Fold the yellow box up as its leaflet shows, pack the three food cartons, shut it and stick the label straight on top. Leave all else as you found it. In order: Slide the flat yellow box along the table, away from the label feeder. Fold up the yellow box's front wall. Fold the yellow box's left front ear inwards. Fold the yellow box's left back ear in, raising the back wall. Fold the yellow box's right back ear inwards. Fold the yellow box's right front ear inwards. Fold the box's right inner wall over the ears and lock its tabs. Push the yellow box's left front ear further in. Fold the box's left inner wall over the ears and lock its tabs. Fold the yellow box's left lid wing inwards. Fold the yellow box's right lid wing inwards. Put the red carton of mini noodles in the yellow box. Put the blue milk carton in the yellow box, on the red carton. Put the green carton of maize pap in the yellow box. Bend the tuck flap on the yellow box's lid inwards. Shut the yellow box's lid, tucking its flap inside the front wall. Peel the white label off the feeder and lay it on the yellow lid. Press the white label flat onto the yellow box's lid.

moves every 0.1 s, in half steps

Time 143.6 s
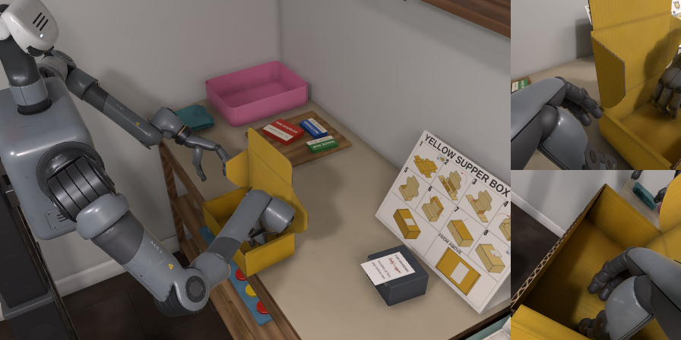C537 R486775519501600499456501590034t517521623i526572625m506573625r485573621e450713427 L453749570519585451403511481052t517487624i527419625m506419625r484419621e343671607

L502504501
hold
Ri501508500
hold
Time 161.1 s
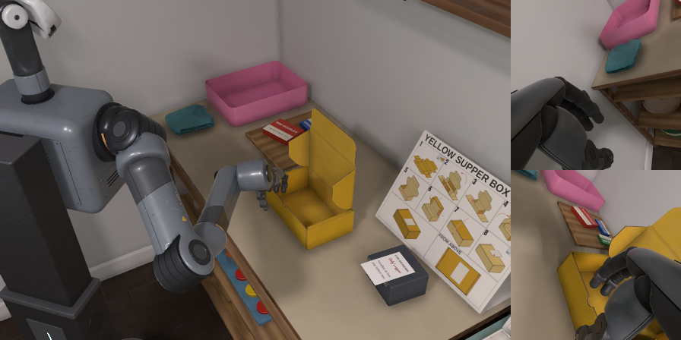C537 R493741537504599513529486595052t517512623i527581625m506581624r484581620e457685423 L342737615505599512463514408035t517479624i526428625m506427625r485428621e260648552

B505501574
B504501570
B503501565
B503501559
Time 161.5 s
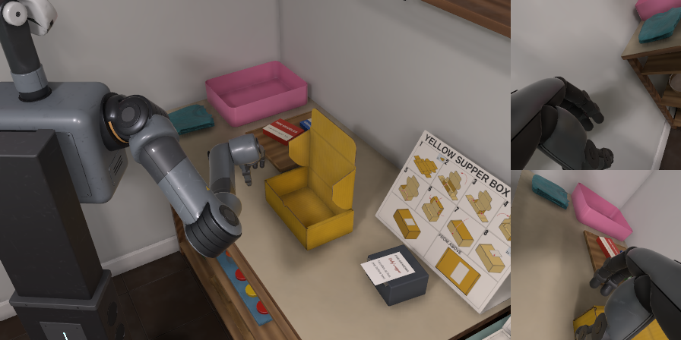C537 R480741564502599513508487599052t517512623i527581625m506581624r484581620e469685445 L315737607502599513484513402035t517479624i526428625m506427625r485428621e249648528

B503500553
R501500498 B503500547
L502500501 B502500539
B502500532
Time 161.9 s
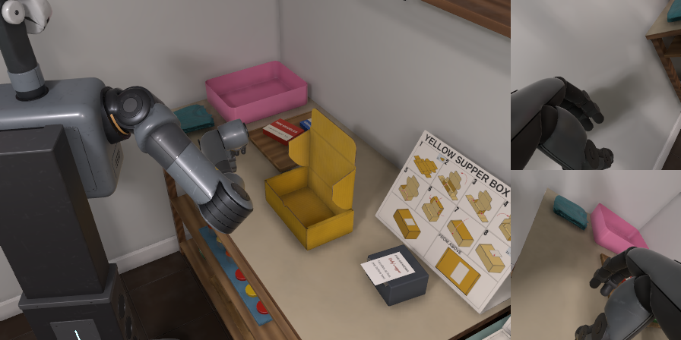C537 R467741580500599514493486599052t517512623i527581625m506581624r484581620e474685461 L298737599500599514499514401035t517479624i526428625m506427625r485428621e244648511

B501500524
R501498498500502500500 L502500501 B501500516
R502500497 B501500507
L502500501 B506500501
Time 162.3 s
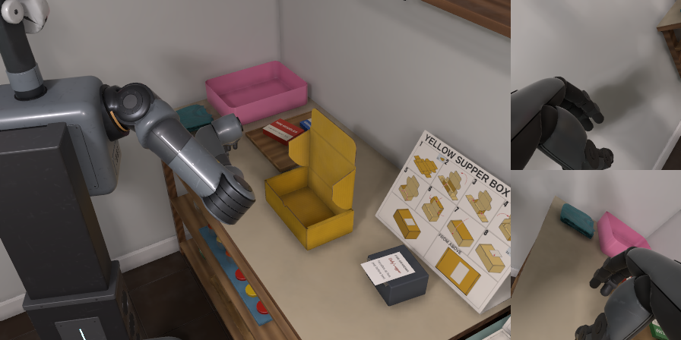C537 R462741585499599514489486598052t517512623i527581625m506581624r484581620e475685467 L293737595500599514504514401035t517479624i526428625m506427625r485428621e243648505

B518500499
B530500499
B532500498
B522500498
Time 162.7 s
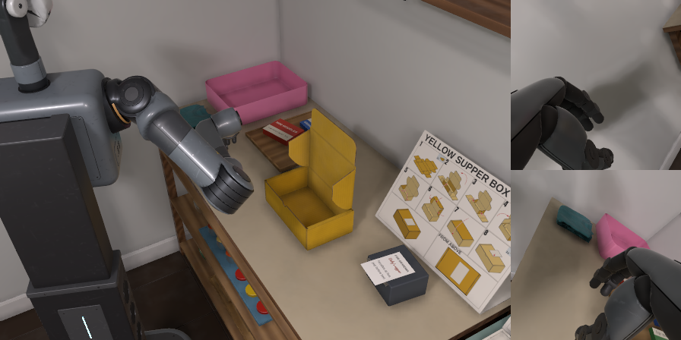C537 R461741596499599513489486598052t517512623i527581625m506581624r484581620e474685477 L291737606500599514504514401035t517479624i526428625m506427625r485428621e241648515

B508500496
B502500493
B502500486
B504500477
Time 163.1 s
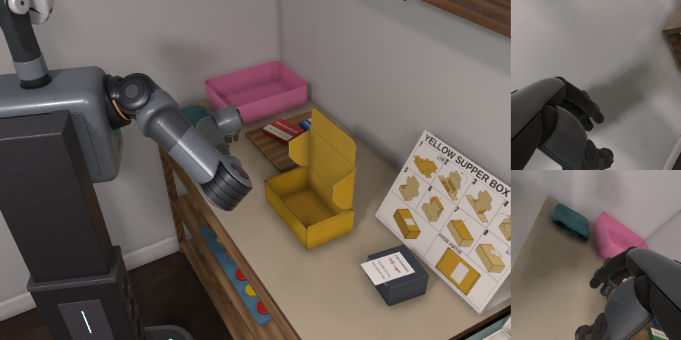C537 R463741595499599514491486599052t517512623i527581625m506581624r484581620e473685478 L294737609500599514502514401035t517479624i526428625m506427625r485428621e242648521

B506500468
R500504512 L501506513 B509500460
R502500501 L502500504500502500500 B511500453
B511500446
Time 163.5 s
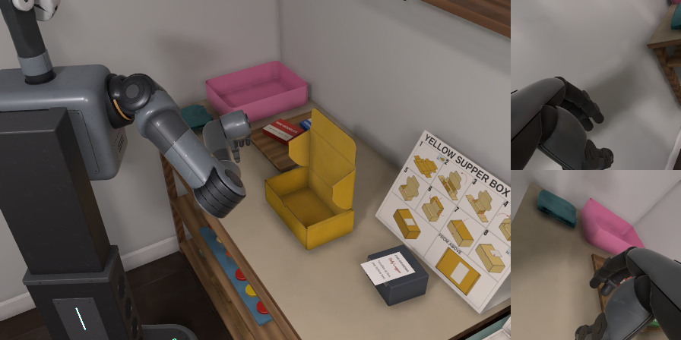C537 R473741589501599513503487599052t517512623i527581625m506581624r484581620e469685470 L307738623502599513490513401035t517479624i526428625m506427625r485428621e245648540

B512499440
R501500498 B514499435
L502502504 B515499430
B516499426
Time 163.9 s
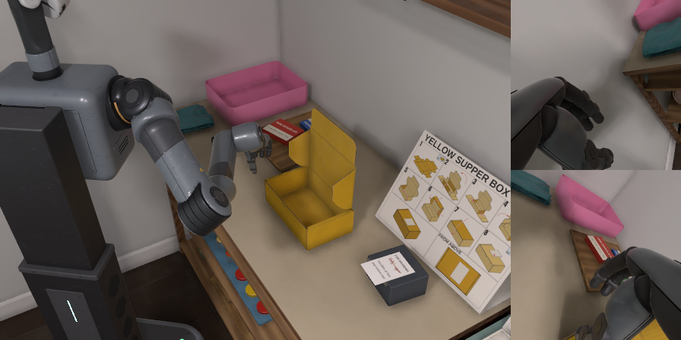C537 R488741573504599513521486597052t517512623i527581625m506581624r484581620e461685457 L331737638504599513471514405035t517479624i526428625m506427625r485428621e254648569

B517499421
R502500497 B517499419
B517499417
B517499417
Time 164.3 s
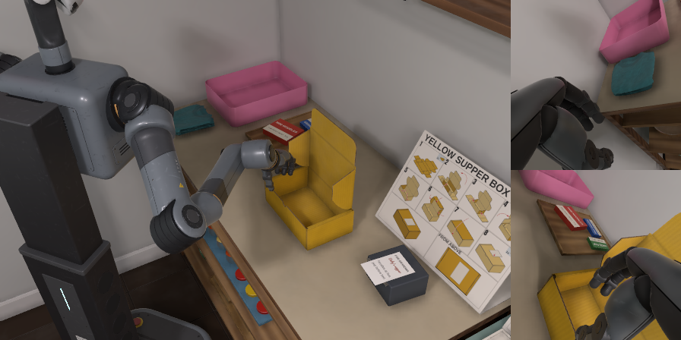C537 R502741550506599512544487589052t517512623i527581625m506581624r484581620e448685444 L365737652507599512449514415035t517479624i526428625m506427625r485428621e274649603

B518498416
B518498417
B517499420
B516499424
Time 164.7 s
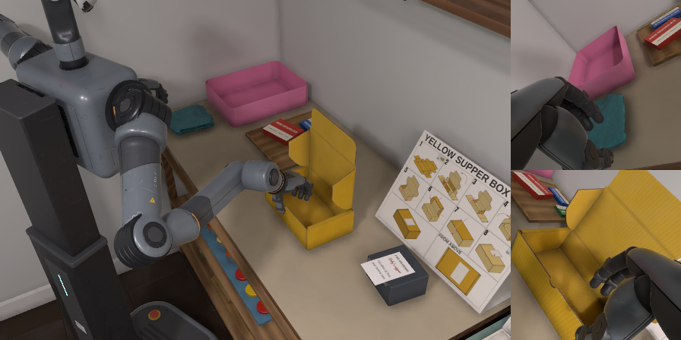C537 R510741524509599510565487575052t517512623i527581625m506581624r484581620e432685435 L403737656510599509429514430035t517479624i526428625m506427625r485428621e302649631

B516499427
B515499430
B513499436
B512499442
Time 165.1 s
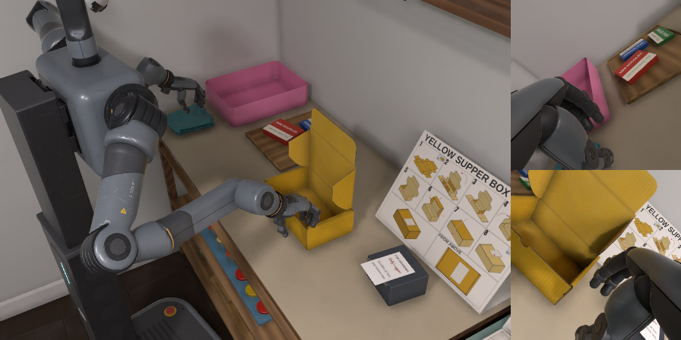C537 R512741501511599508579487560052t517512623i527581625m506581624r484581620e416685430 L435737652512599507416514447035t517479624i526428625m506427625r485428621e331649650

B511499449
B510499456
R499500502 L497500501 B508499463
B507499471
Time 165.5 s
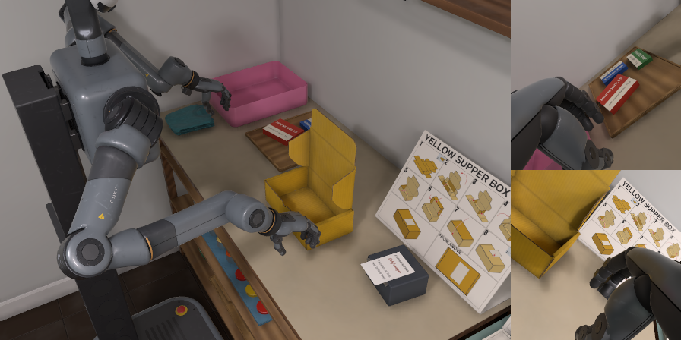C537 R510741485512599506587487548052t517512623i527581625m506581624r484581620e405685429 L455737646513599505410514459035t517479624i526428625m506427625r485428621e352648658

R499498502 B505499480
B503499488
R501498503 L497498501
hold
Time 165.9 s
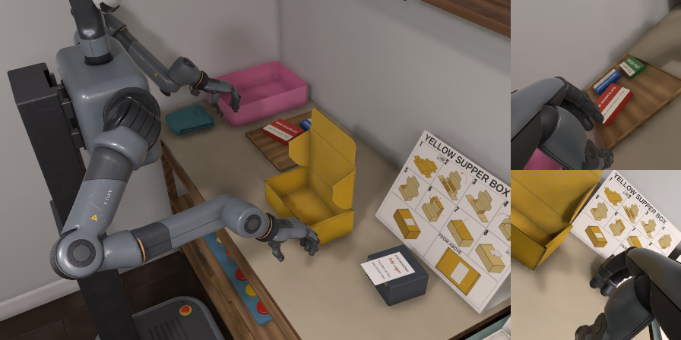C537 R509741481512599506589486544052t517512623i527581625m506581624r484581620e402685429 L462737644513599505408514463035t517479624i526428625m506427625r485428621e359648660

R500500500
hold
hold
B500500500
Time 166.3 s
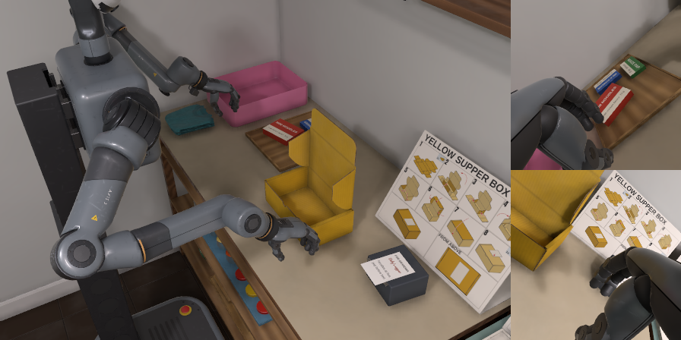C537 R509741481512599506589486544052t517512623i527581625m506581624r484581620e402685429 L461737644513599505408514463035t517479624i526428625m506427625r485428621e359648660

R500510500e500510500 L500510500e500510500
R500526500e500526500 L500526500e500526500
R500540500e500538500 L500540500e500540500
R500548500e499544502 L500548500e502546501
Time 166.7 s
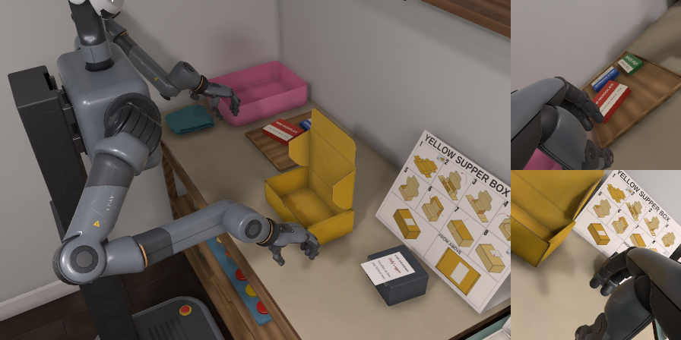C537 R509747481512599506589487544052t517512623i527581625m506581624r484581620e403690429 L461743644513599505408514463035t517479624i526428625m506427625r485428621e359653660

R500548500e499544502 L500548500e502546501
R500542500e499542502 L500544500e500542500
R500532500e501538498 L499534502e498534499
R500518500e500524496 L500516500e497520498
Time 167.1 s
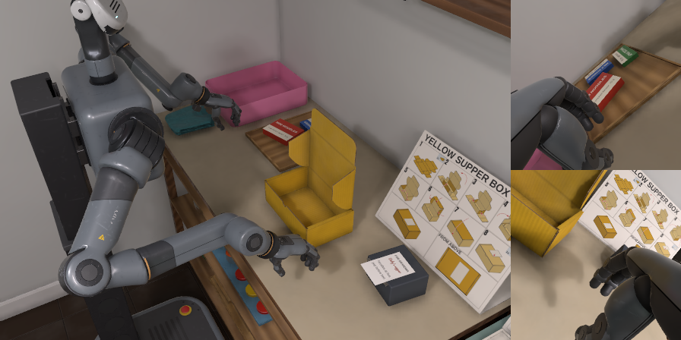C537 R509756481512599506589486544052t517512623i527581625m506581624r484581620e402700429 L461752644513599505408514463035t517479624i526428625m506427625r485428621e359663660

Re499508497
hold
hold
R500500500
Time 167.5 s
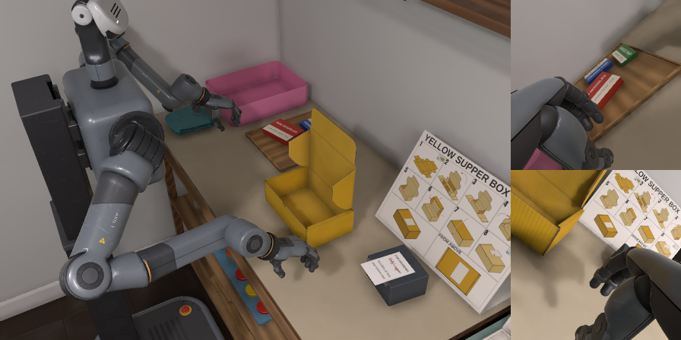C537 R509756481512599506589486544052t517512623i527581625m506581624r484581620e402701429 L461753644513599505408514463035t517479624i526428625m506427625r485428621e359664660

hold
Lt500503501i500495500m500499500
Lt499519501i502478498m500487500r499493500
Lt499538496i504463493m500471497r498478499
Lt500547487i505456486m500456489r496458492
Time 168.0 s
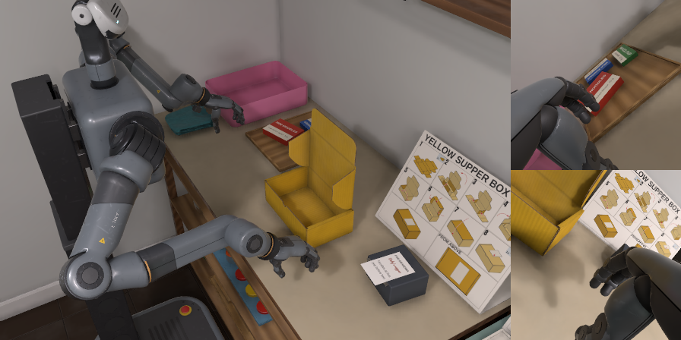C537 R509756481512599506589486544052t517512623i527581625m506581624r484581620e402701429 L461753644513599505408514463086t516505624i529399622m506407624r484413621e359664660

Lt501540482i504464484m500460486r495453484
Lt501524485i502478487r497466485
Lm500485491r498483490
Lr499493495
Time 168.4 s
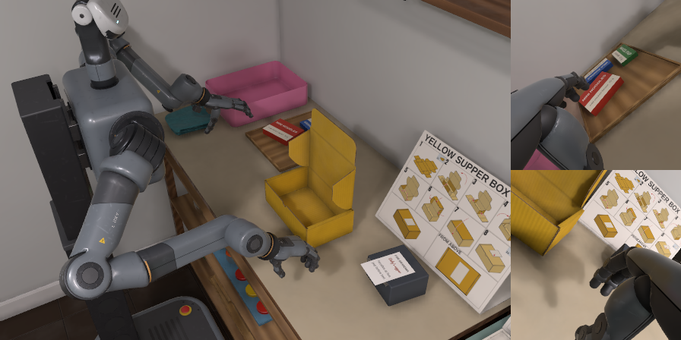C537 R509756481512599505589487544052t517512623i527581625m506581624r484581620e403701429 L461753644513599505408514463096t517536608i532370606m506372610r480372605e359664660

hold
Lt500499500i500501500m500500501r500499500
L522504510499494502500t500492508i499507506m500506506r501506506
L560510524498486503500t500488510i499512510m500512510r501512510
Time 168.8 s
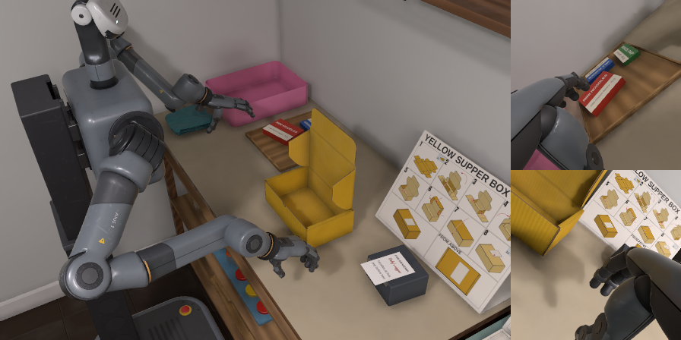C537 R509756481512599506589486544052t517512623i527581625m506581624r484581620e403701429 L465753646512599505409513460096t517532612i531374609m506373612r480373608e360665661

L583512534497482505500t500488507i499511509m500513509r501512510
L589512535496480507500t500487506i499512509m500513509r501513509
L589510535496480507500t500491504i499512507m500511506r501511507
L587510534497480505500i499506504m500505503r501506504e583542501
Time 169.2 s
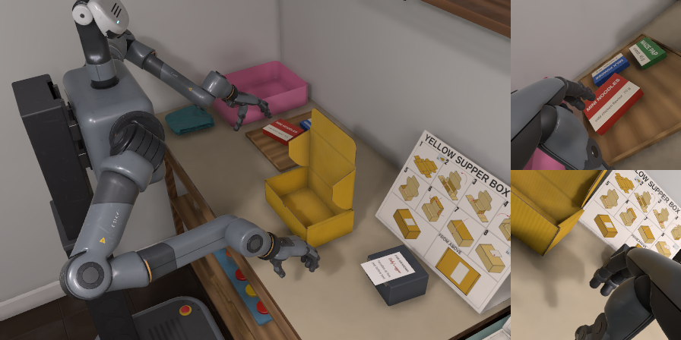C537 R509756481512599505589487544052t517512623i527581625m506581624r484581620e402701429 L484756653506600502415506447096t517518619i530389621m506389622r482388619e375677663

L587510534500480504500i499505503m500503502r500504502e586534495
L587512534498480506500t500499500
L587512534497480505500t500502499i500502501m500501500
L589512535497480505500t500496501i500506502m500504501
